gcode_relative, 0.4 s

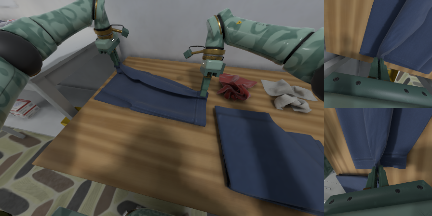R 610 -76 836, -38 -1 -92, 92 1 -38, 7. L 736 353 853, 11 0 -99, -99 0 -11, 4. Base. Head 12 50. Camera 262 16 1125, 63 13 -77, 21 -98 0

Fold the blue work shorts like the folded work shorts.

T1 G91 G1 X4.3 Y-0.6 Z-7.9 A-0.1 B1.4 C-0.1 S7.6
T2 G91 G1 X7.1 Y-0.4 Z-18.0 A-0.1 B-0.5 C0.0 S0.0
